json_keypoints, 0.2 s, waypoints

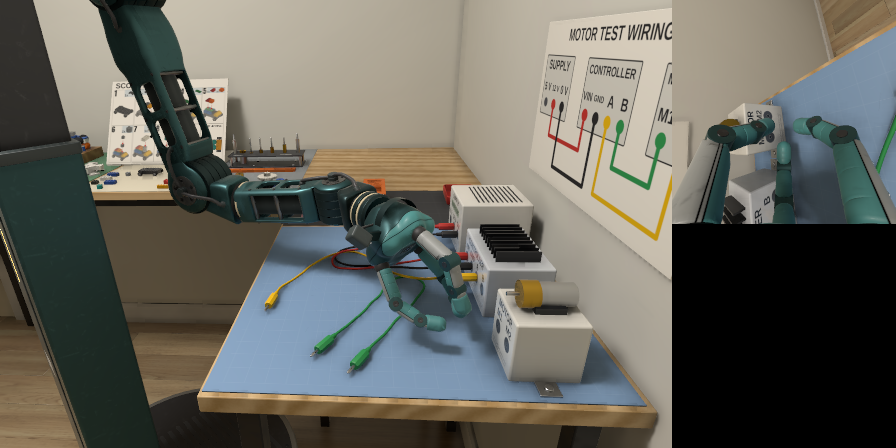R 191 -550 57, -6 -80 -60, 18 58 -79, 26, tips 0 -22 152, 18 11 152, -18 11 152. Base. Camera -210 -781 364, 63 68 -39, 72 -69 -3
{"arm": {"points": [198.0, -453.8, 128.9, 186.7, -563.1, 75.5, 194.8, -536.3, 38.9], "thumb": [0.0, -21.5, 152.3], "index": [18.5, 10.7, 152.3], "middle": [-18.3, 10.5, 152.3]}, "base": [0.0, 0.0, 0.000]}

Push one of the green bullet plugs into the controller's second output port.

{"arm": {"points": [216.3, -469.3, 135.7, 161.9, -559.6, 74.1, 180.2, -535.3, 39.4], "thumb": [0.0, -21.5, 152.5], "index": [17.6, 10.5, 152.6], "middle": [-19.1, 11.1, 152.7]}, "base": [0.0, 0.0, 0.001]}
